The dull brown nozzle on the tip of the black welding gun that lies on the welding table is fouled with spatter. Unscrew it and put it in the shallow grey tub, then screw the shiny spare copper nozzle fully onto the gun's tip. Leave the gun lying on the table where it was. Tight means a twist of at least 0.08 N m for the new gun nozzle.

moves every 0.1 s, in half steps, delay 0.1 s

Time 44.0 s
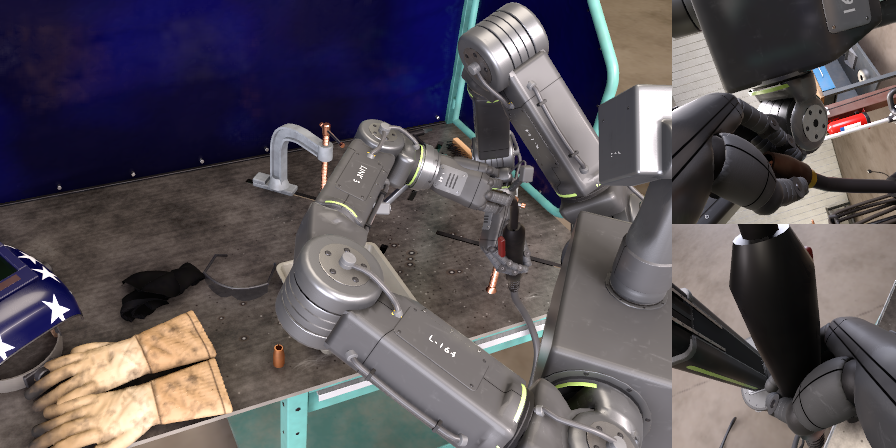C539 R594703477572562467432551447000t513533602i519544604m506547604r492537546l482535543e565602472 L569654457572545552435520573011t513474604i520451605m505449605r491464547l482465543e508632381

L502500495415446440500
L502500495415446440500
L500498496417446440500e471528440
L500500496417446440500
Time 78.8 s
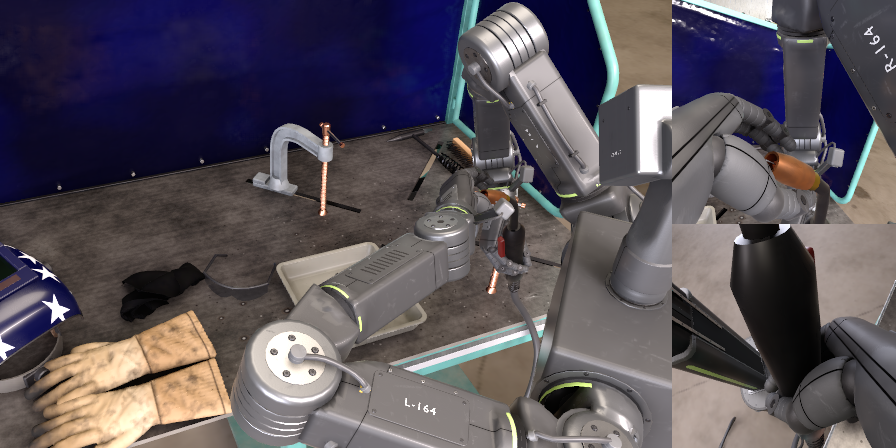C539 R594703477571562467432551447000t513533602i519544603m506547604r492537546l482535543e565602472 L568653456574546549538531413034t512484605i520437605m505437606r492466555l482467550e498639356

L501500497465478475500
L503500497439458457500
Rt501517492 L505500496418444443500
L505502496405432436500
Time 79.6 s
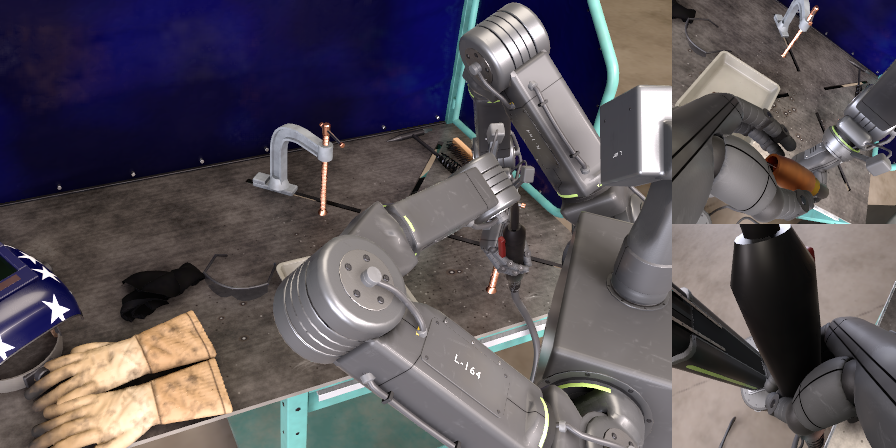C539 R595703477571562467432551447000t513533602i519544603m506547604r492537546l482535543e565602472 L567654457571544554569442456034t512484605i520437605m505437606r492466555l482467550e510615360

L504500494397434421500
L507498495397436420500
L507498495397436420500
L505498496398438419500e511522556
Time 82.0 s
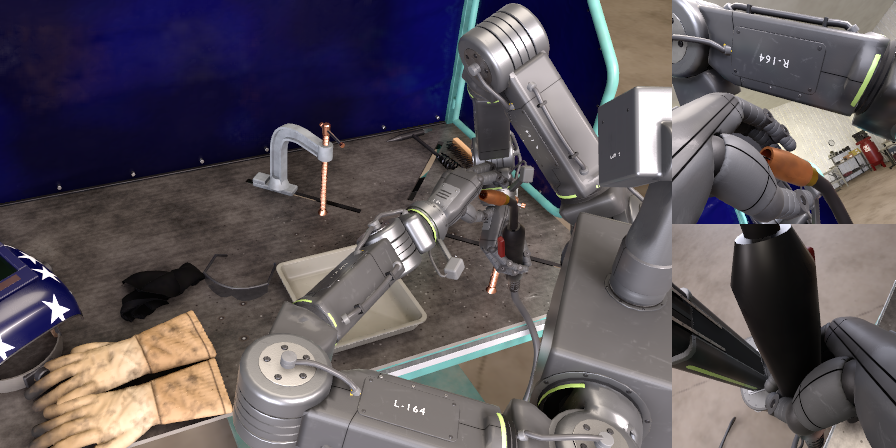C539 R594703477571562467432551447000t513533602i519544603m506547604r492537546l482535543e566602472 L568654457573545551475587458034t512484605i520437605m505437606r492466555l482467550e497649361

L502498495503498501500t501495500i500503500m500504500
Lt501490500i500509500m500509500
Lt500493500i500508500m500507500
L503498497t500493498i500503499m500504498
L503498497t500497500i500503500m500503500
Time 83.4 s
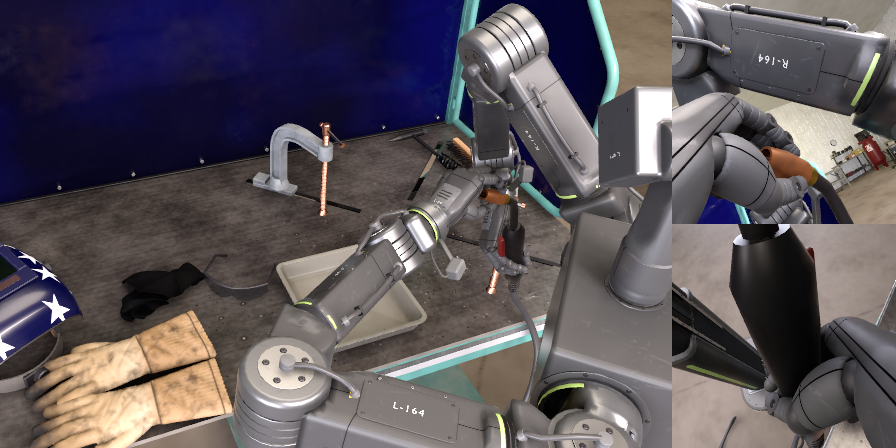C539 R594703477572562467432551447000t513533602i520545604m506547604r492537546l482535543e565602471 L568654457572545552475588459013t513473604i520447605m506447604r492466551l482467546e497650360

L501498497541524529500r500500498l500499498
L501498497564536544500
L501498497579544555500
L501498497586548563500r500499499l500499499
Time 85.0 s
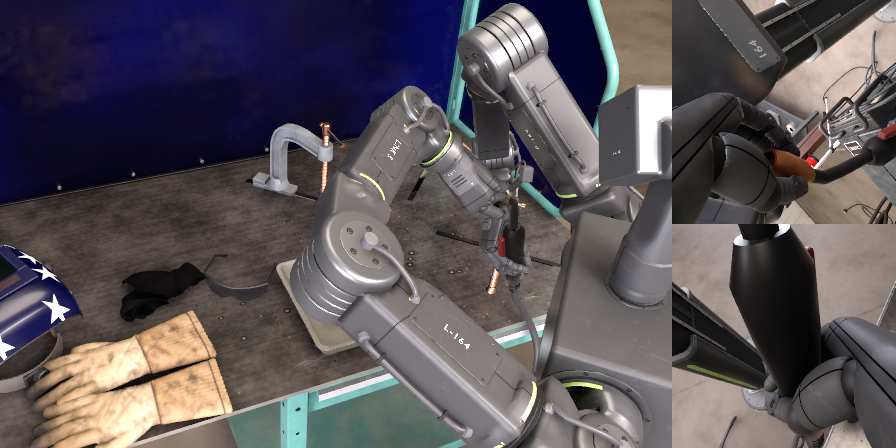C539 R594703477572562467432551447000t513533602i520545604m506547604r492537546l482535543e565602472 L569653458571544555471447580013t513473605i520447605m505448605r491465547l482465543e512624381

L502498495586554568500
L502498495586554568500
L502498495579550562500
Ri498493497 L502498495567542552500t499488496r500499499
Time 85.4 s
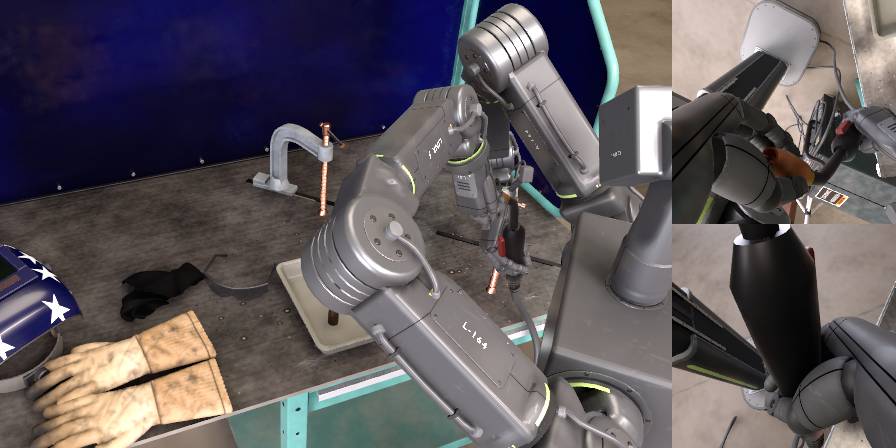C539 R594703477572561467432551447000t513533602i520545604m506547604r492537546l482535543e565602472 L569653457570545555519413546012t513473605i520447605m505448605r491465547l482465543e515615375

L504498494547530538500
hold
L502498495512506508500
hold
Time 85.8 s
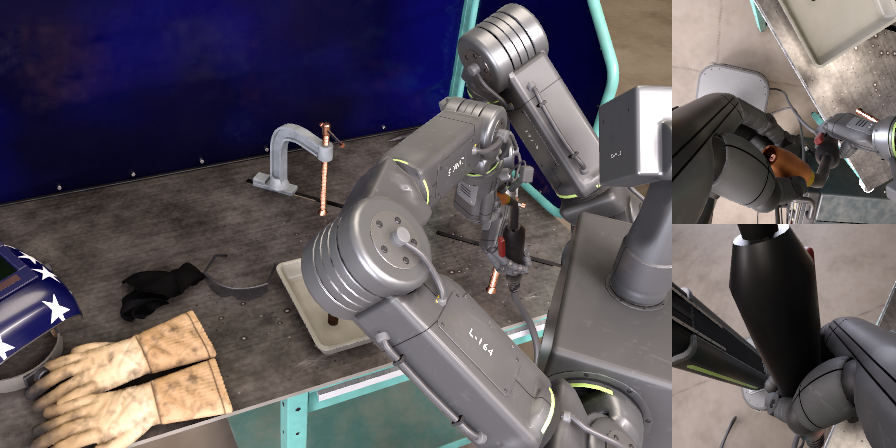C539 R594703477572562467432551447000t513533602i519544604m506547604r492537546l482535543e565602472 L569653457570545555542411518012t512473604i520447605m505447605r491464547l482464543e516611370

hold
hold
L502498495508504505500t500485494i499506498m500507496r500500501e504492494
L502498495518510513500t502476489i498511496m500512494l500501501
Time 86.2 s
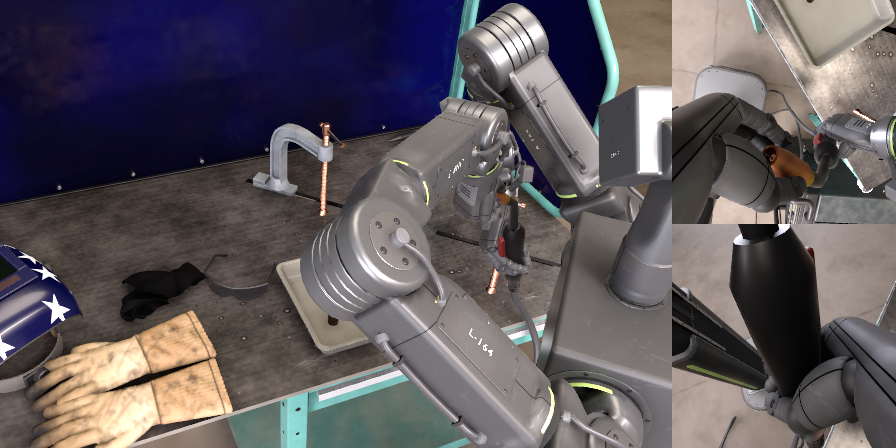C539 R594703477572562467432551447000t513533602i519544604m506547604r492537546l482535543e565602472 L569653457570544555543411517012t512472604i520447605m505447605r491464547l482464543e516611369

L502498495531520525500t503472486i498514495m500514493
L502498495542526531500t503472486i498515495m500516493
L502498495548532537500r500500499l501500500
L502498495549534539500
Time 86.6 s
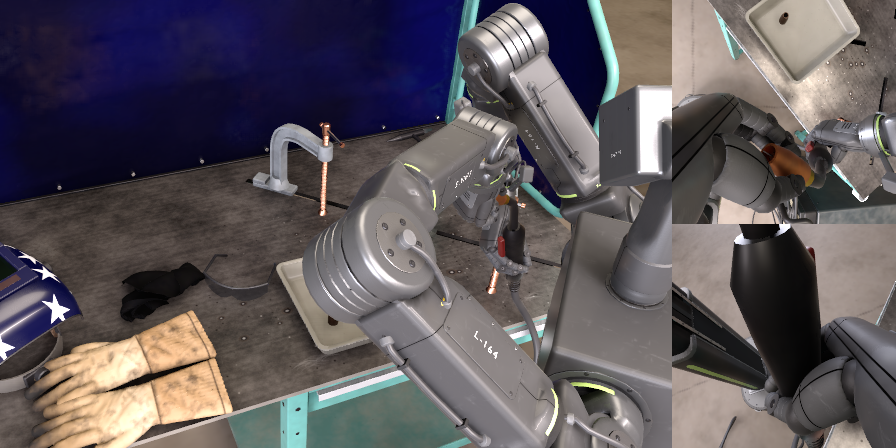C539 R594703477572562467432551447000t513533602i519544604m506547604r492537546l482535543e565602472 L569653457571544555555416497011t512471604i521448605m506446605r491464548l481465543e516609367

L502498495549534539500m498517492
L502498495549534539500
L502498495551536538500
L502498495551536538500e502490471
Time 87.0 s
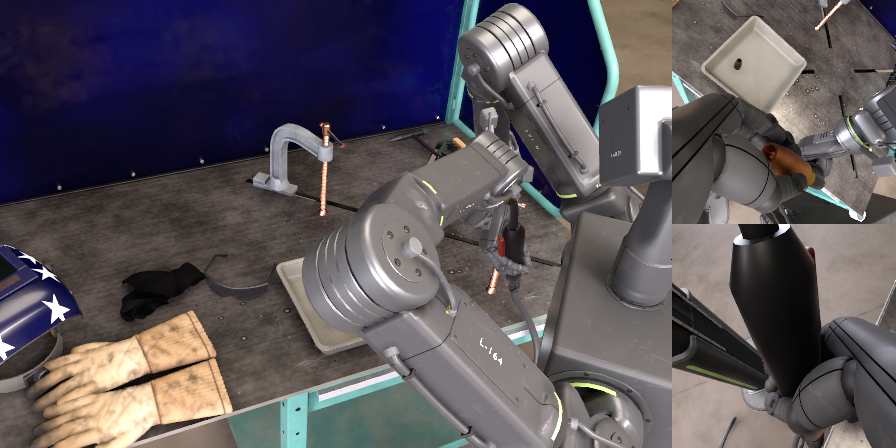C539 R594703477572562467432551447000t513533602i519544604m506547604r492537546l482535543e565602472 L569653457571545554568435465011t515471604i521447605m506447605r491464547l482465543e516607362

L502498495551538538500
L502498495551538538500
L502498495553538538500t496472486i497516494m499514493
L502498495552536536500
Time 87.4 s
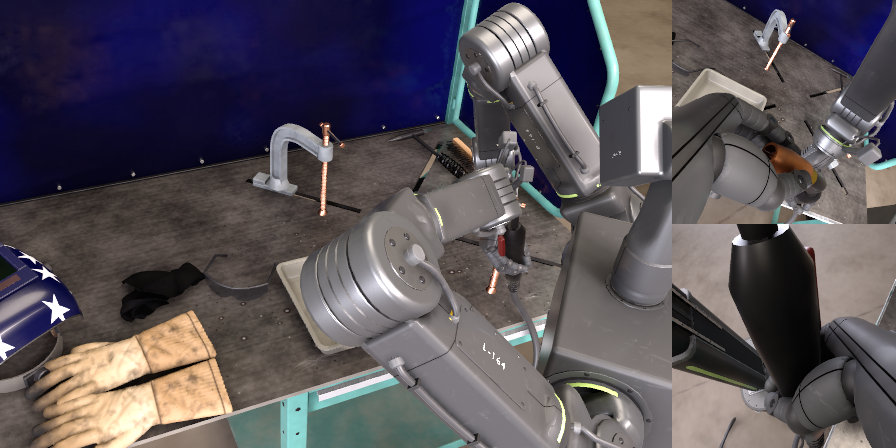C539 R594703477571562467432550447000t514533602i519544604m506547604r492537546l482535543e565602472 L569653457572546552568464436010t518471604i520447605m505449605r491464547l482465543e516606358

L500498494546532530500
L500498496535524525500
L500498496523516515500t497473487i497518493
hold
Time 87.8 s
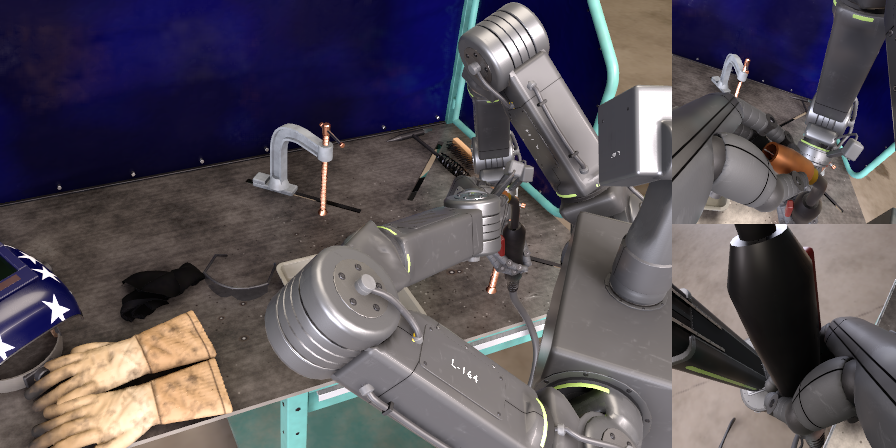C539 R594703477571562467432550447000t514533602i519544604m506547604r492536546l482535543e566602472 L569654457573546550560492420009t515470604i520446606m504451604r491464547l482465543e509616357

hold
Lt496474487i499519492m500511494
hold
hold
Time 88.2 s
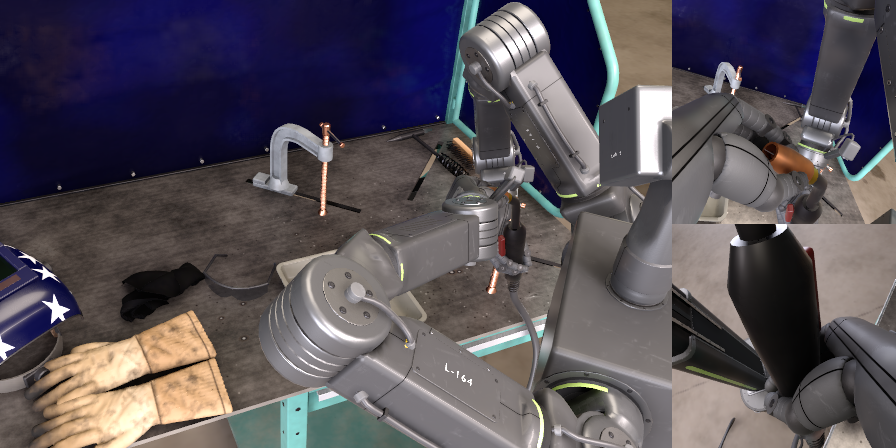C539 R594703477571562467432550447000t514533602i519544604m506547604r492536546l482535543e566602472 L569654457574546550558495419009t515470604i520445606m504451604r491464547l482465543e507619357

L500498496508504505500t495474487i497518493
L500498496515510511500
L501498497520514514500
L501498497523516515500
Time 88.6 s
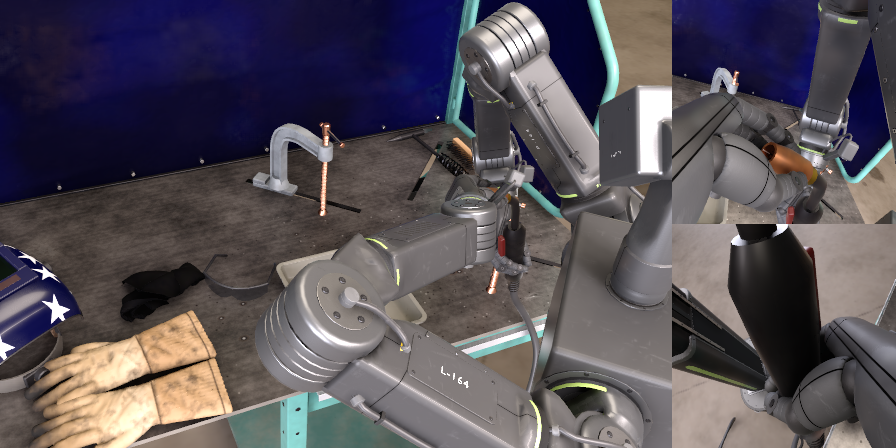C539 R594703477571562467432550447000t514533602i519544604m506547604r492536546l482535543e566602472 L569654457573546550556501417009t515470604i521446605m503451604r491464547l482465543e506620357

Rt500517493
hold
Lt494474487i497519493
hold
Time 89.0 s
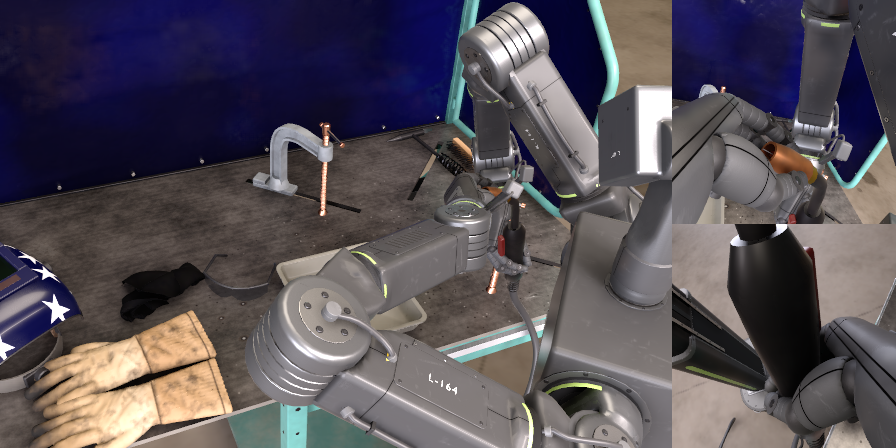C539 R594703477571562467432550447000t514533602i519544604m506547604r492536546l482535543e566602472 L569654457574546549551510414008t515470603i520446606m503452604r491464547l482465543e503625357

hold
L500498496508506505500t493475487
L500498496517510511500e480544499
L500498496522514513500e474564499
L500498496523514515500t492475487i496520492e475570501
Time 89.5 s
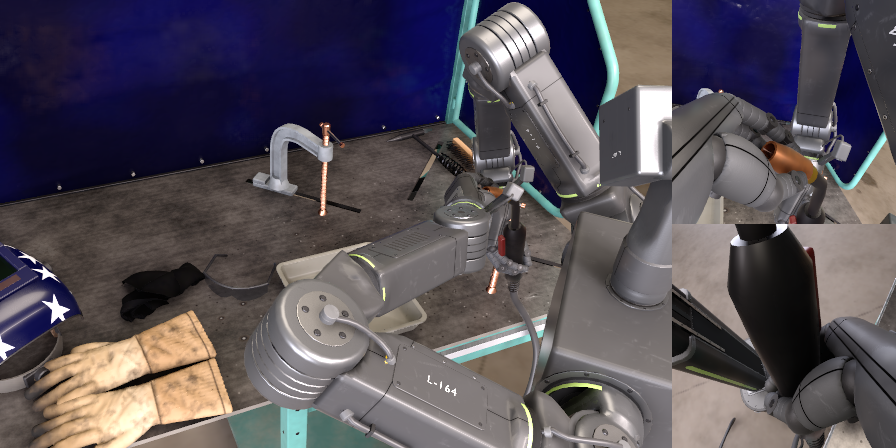C539 R594703477571562467432550447000t514533602i519544604m506547604r492536546l482535543e566602472 L569654457574546549549514414008t515470603i521445606m503451604r491464547l482465543e502627357

L500498496517512511500t499479491i496520492m501508496
Lt513485494i498512495m500507497
L502498495t514486494i499512495
Lt513486494
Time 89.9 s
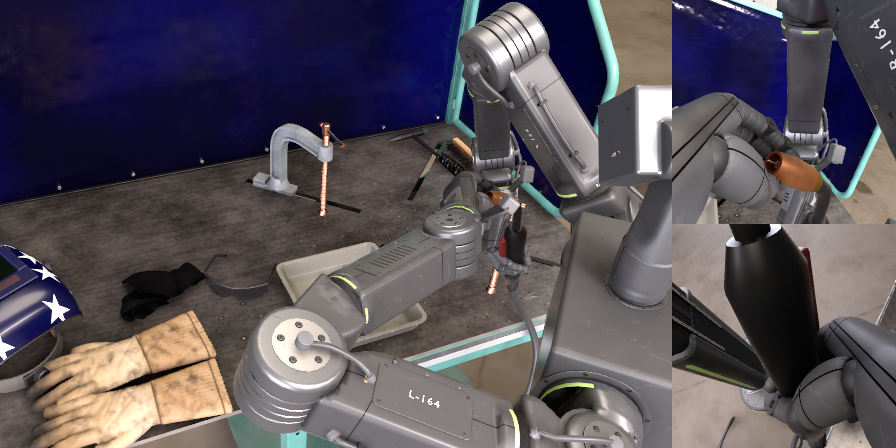C539 R594703477571562468432550447000t513533603i519544604m506547604r492537546l482535543e566602472 L569654457574546549542526413000t502459598i518452604m504454603r491464547l482465543e499636357

Lt511488495i499511496
Lt511489496i499510496m501509495
Lt511491497m501508496
Lt509494499i498507498m500505497r500500501
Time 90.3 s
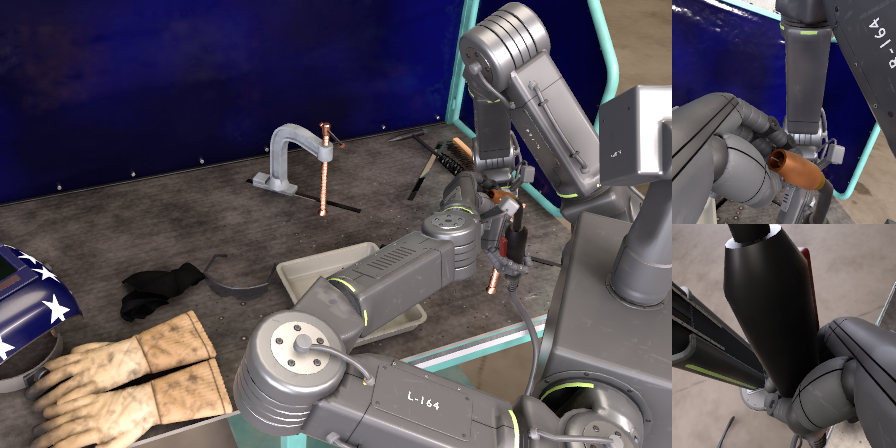C539 R594703477571562468432550447000t513533603i519544604m506547604r492537546l482535543e566602472 L569654457574546549541526413000t504459599i521452605m505453604r491464547l482465543e499637357

Lt506508503i500497500m500495500r500500503l501501503
Lt507524505i500486501m501484501r500502507l501502506
Lt506529505i500485501m501480501r500501505
Lt506526502i500485500r500500502
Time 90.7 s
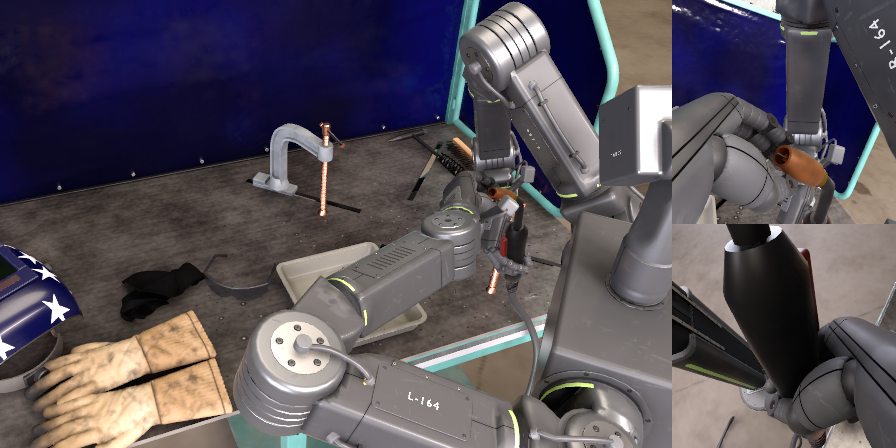C539 R594703477571562468432550447000t513533603i519543604m506547604r492537546l482535543e566602472 L569654457574546549541526413018t509474604i521443606m505443605r492466552l483467547e499637357

Lt503513500i499491500r500500502
Lt501503500l500500501
hold
hold
Lt500499500
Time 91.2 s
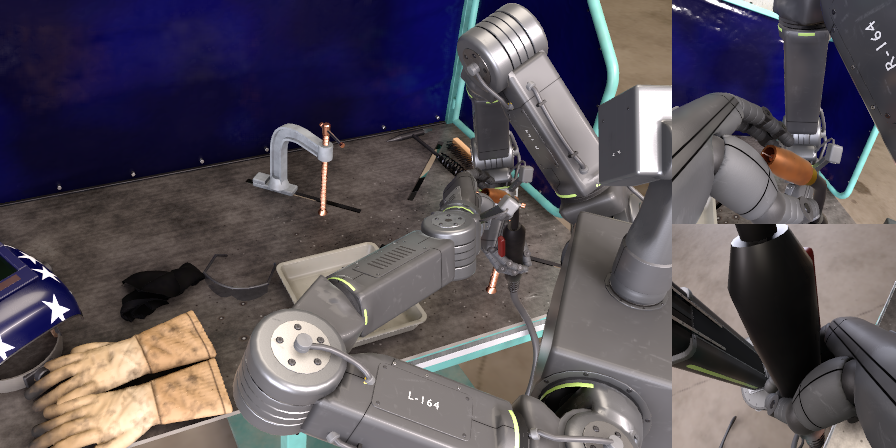C539 R594703477572562468432551447000t513533603i519544604m506547604r492537546l482535543e565602472 L569654457574546549541526413045t513490605i520432606m505432605r492466555l482467550e499636357

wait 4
L498496494
L491492488
L477484479e497498463
L460474468
L446466461
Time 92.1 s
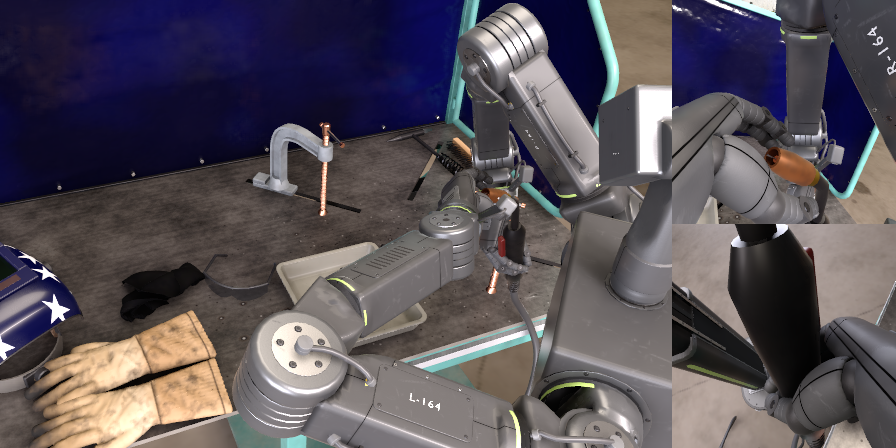C539 R594703477572562468432551447000t513533603i519544604m506547604r492537546l482535543e565602472 L568653456574546549541526413045t513490605i520432606m505432605r492466555l482467550e499636355

L440462454
L446466459
L459474466
L474482478
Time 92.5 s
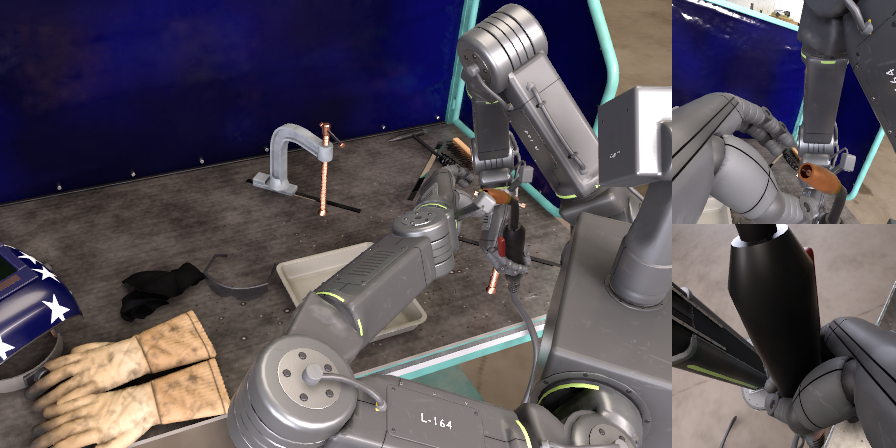C539 R594703477572562467432551447000t513533603i519544604m506547604r492537546l482535543e565602472 L559648450574546549541526413045t513490605i520432606m505432605r492466555l482467550e501629342

hold
L496496495
hold
hold
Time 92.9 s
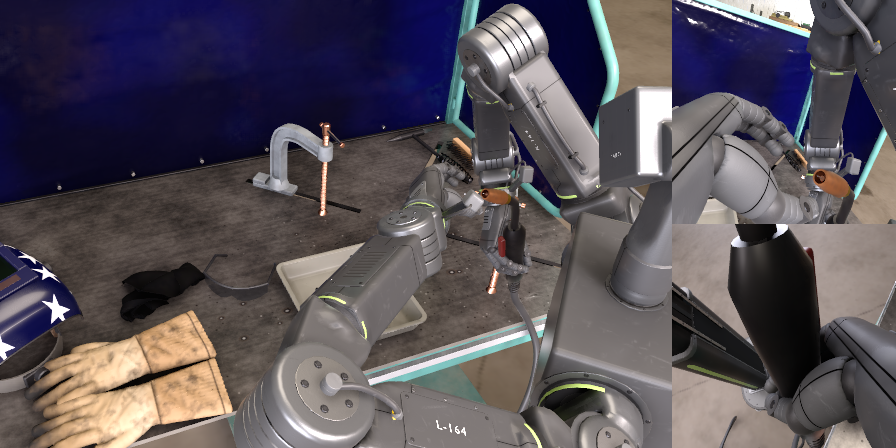C539 R594703477572562468432551447000t513533603i519544604m506547604r492537546l482535543e565602472 L555645447574546549541526413045t513490605i520432606m505432605r492466555l482467550e503625337

hold
R500496500503502501500 L496500491
R496498501503508501500 L490500485
R491500505503518501500 L476502471
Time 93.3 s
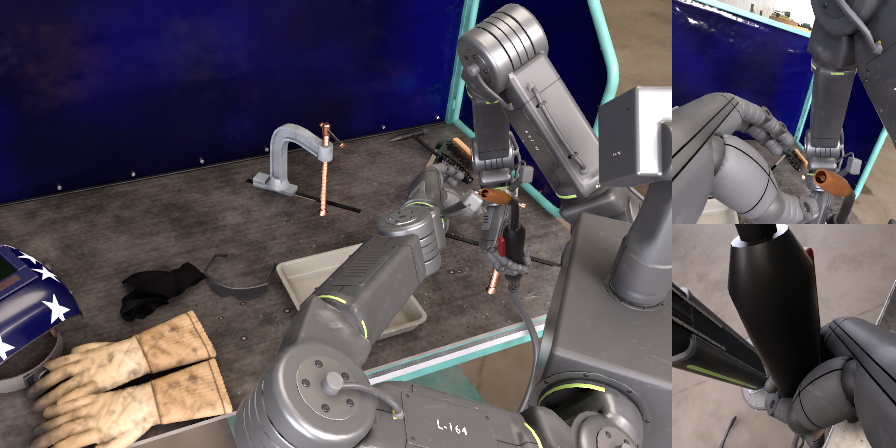C539 R594703477572562467432551448000t513533603i519544604m506547604r492537546l482535543e565602472 L554645447574546549541526413045t513490605i520432606m505432605r492466555l482467550e503625337

R486504509504528500500 L463506459
R480506516504538500500 L449508445
R476508520506548500500 L438510434
R469510525508558499500 L432512428
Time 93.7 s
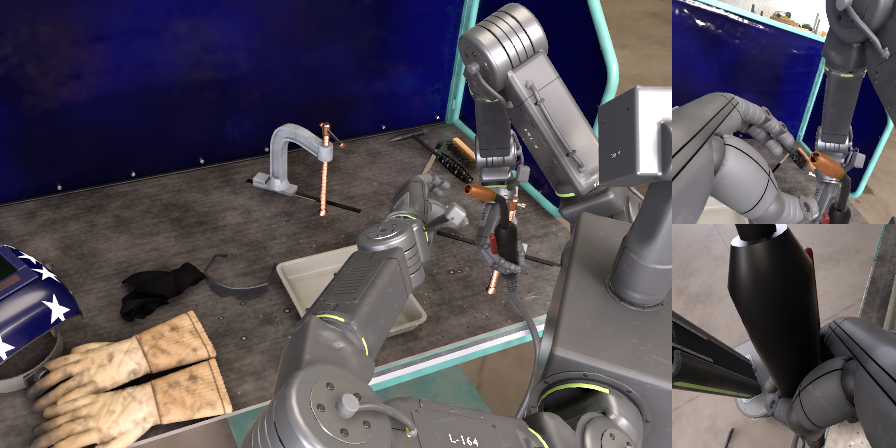C539 R591705478565562457424552460000t513533603i519544604m506547604r492537546l482535543e566603474 L548647441574546549541526413045t513490605i520432606m505432605r492466555l482467550e506623329

R467512525508564499500 L428512425
R463512527510568498500e518506530 L427512425r500501501
R461512528509568496500e518504525 L427510425
R461512528509570496500 L433510431
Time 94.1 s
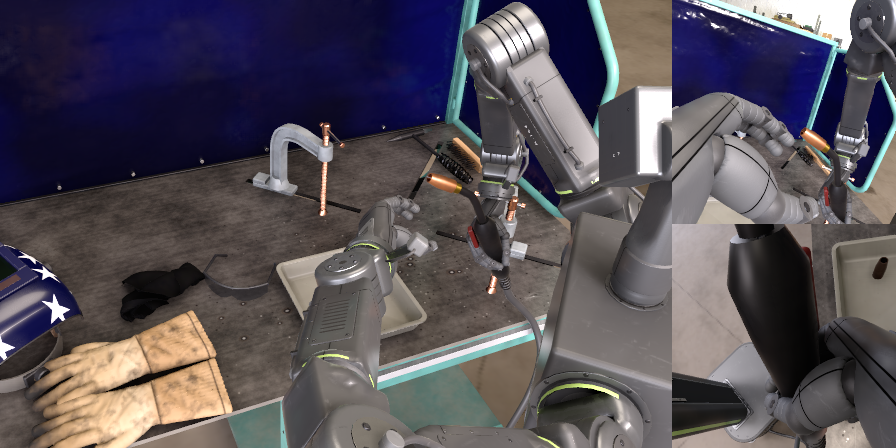C539 R585707482547564439416554491000t513533603i519544604m506547604r492537546l482535543e568605480 L536649429574545549542526413045t513490605i520432606m505432605r492466555l482467550e513619316

R461512526509570495500 L445510440
R461510526509570495500 L459508456
R461510528510570494500 L473506469
R461510528510570492500
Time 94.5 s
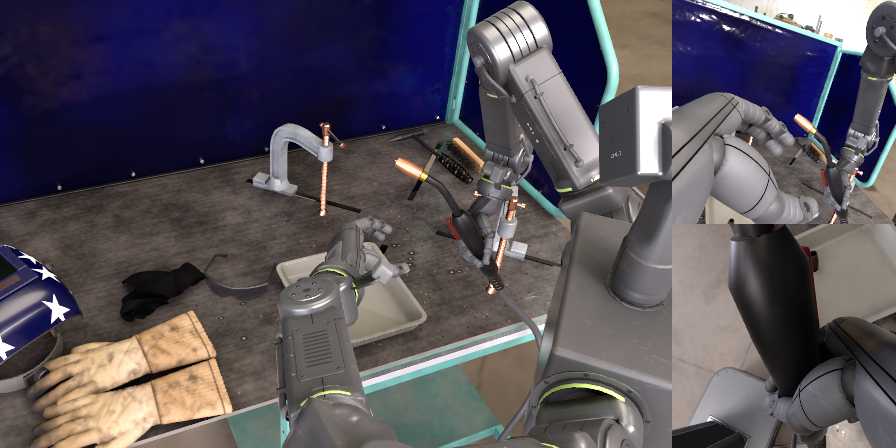C539 R578710486523565428422556526000t514533602i519544604m506547604r492537546l482535543e570605483 L527650420574546549541526413045t513490605i520432606m505432605r492467556l482467550e518618309

R461510528510570492500 L495500491
R463510527509570490500
R463510527511570489500
R466510528510570488500e482498475
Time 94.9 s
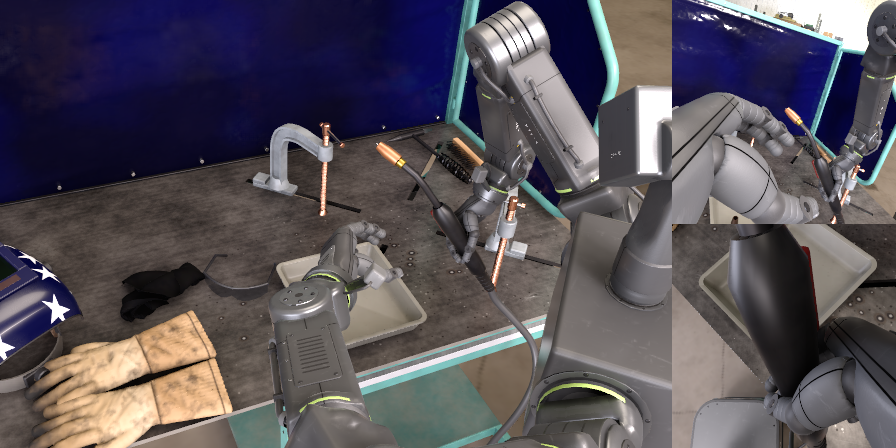C539 R570712491498568427441558556000t514533602i519544604m506546604r492537546l482535543e569605482 L526650419574546549541526413045t513490605i520432606m505432605r492467556l482467550e519618307

R466510528510570486500e478500470
R468510529509570484500e471502464
R468508529508570482500t499518493i499493497e467506457
R470508528507568480500e463506452
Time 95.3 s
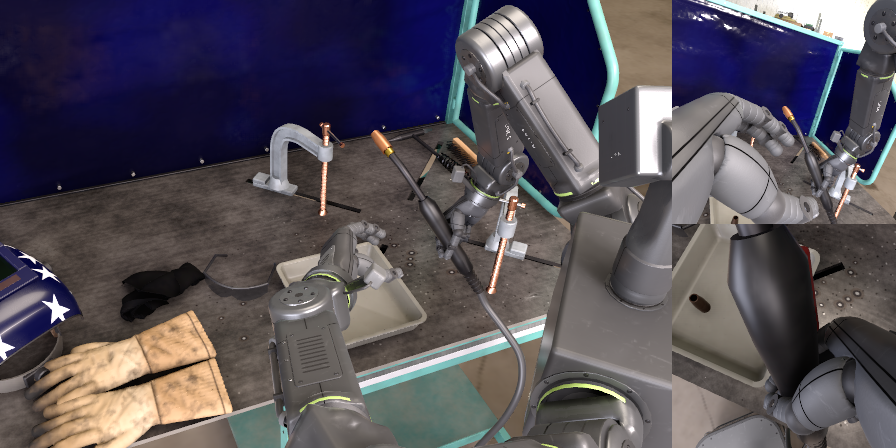C539 R564715497477573435472559576000t514533602i519544604m506546604r492537546l482535543e566605477 L526650419574546549541526413045t513490605i520432606m505432605r492467556l482467550e519618307

R470510528507568478500e459510449
R473512530505566474500e468508456
R475512531505564474500e482504469
R479510529505558473500e487506477
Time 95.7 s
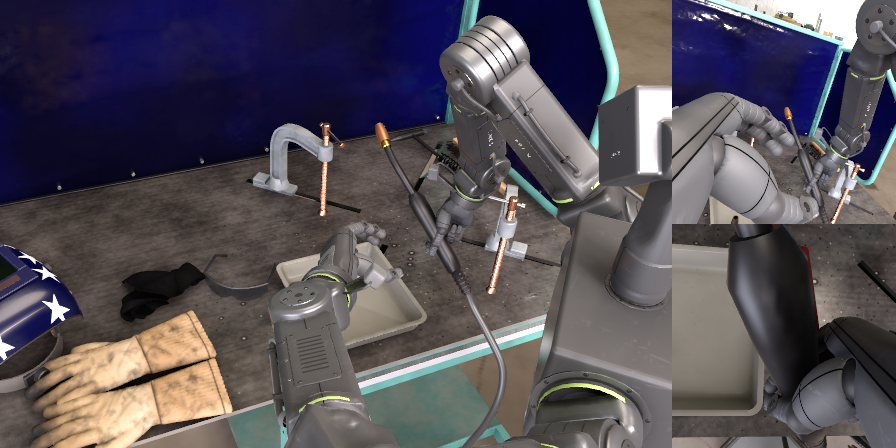C539 R558717502465578448510558581000t513533603i520544603m506547604r492537546l482535543e560607470 L526651419574546549541526413045t513490605i520432606m505432605r492467556l482467550e519618308

R483510528503552473500t499518492i499495499e479512478
R485510529501548474500e464526473
R488512530500546472500e448546464
R489514534499546470500i498493497e437564458
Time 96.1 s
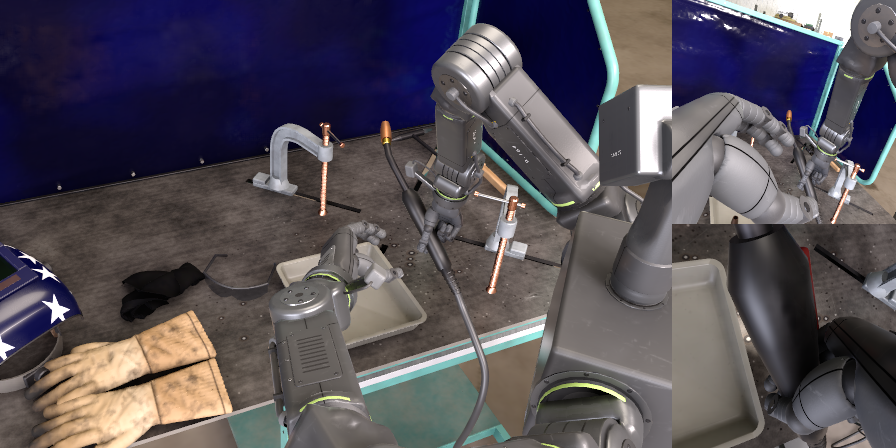C539 R555720507464584459541554574000t513533603i520545605m506547604r492537546l482535543e557608467 L526650419574546549541526413045t513490605i520432606m505432605r492467556l482467550e519618307

R493518537497546465500e432580462
R496522545497548458500e436594477
R501528553495548453500e443606502
R510538567493544447500e458612535
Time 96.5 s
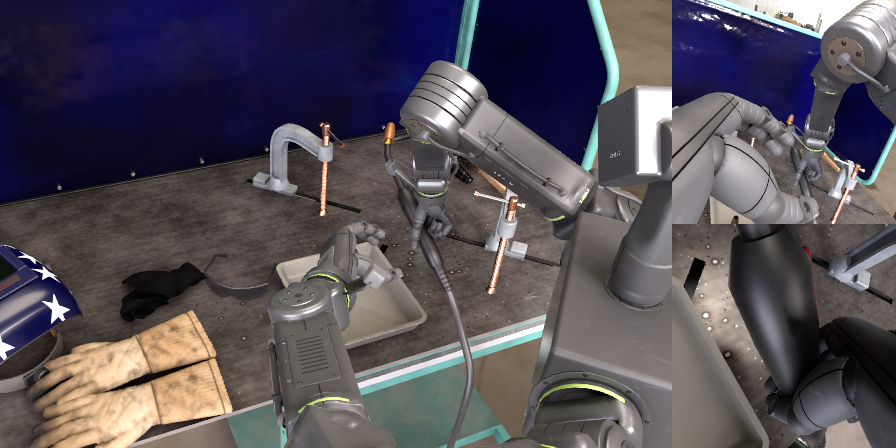C539 R553724514471589466568544559000t513533602i519544604m506547604r492537546l482535543e547619461 L526651419574546549541526413045t513490605i520432606m505432605r492467556l482467550e519618307

R524544581491540443500e475616569
R541552591491536448500e494620596
R556554596493532453500e503632593
R569556596495530465500e515638589
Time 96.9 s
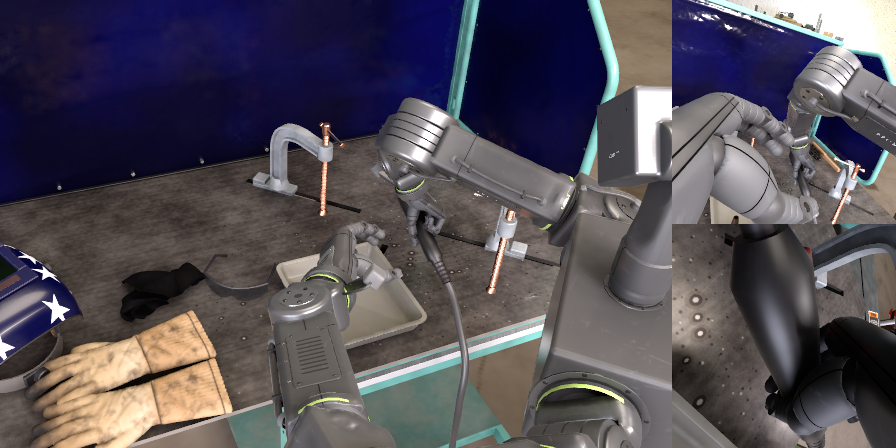C539 R557732527491593465589523539000t512533602i519544604m506547604r492537547l482535543e541637469 L526651419574546549541526413045t513490605i520432606m505432605r492467556l482467550e519618307

R577554590497530475500
R582550580499532487500
R583544567501534497500
R576536554505534502500
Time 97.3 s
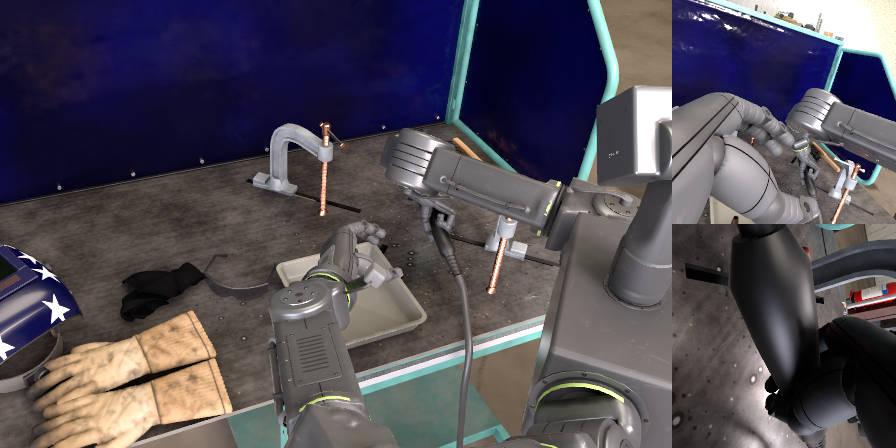C539 R569741541499593463597510522000t512533602i519544604m506546604r492537546l482535543e545657484 L526650419574546549541526413045t513490605i520432606m505432605r492467556l482467550e519618307

R567528541507530506500
R549518526507524506500
R532510516506516504500t501519492i499493497m499484488
R516504509
